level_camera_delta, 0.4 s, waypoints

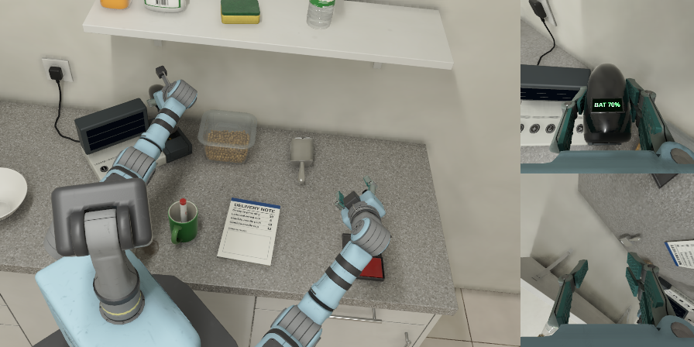R 300 948 801, 8 45 89, -68 67 -29, 63. L -219 1030 1197, -36 64 68, 83 -11 55, 58. Camera 1228, 5 75 66, 100 -7 0

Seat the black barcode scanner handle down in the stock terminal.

R499500499 L501510498499500501472
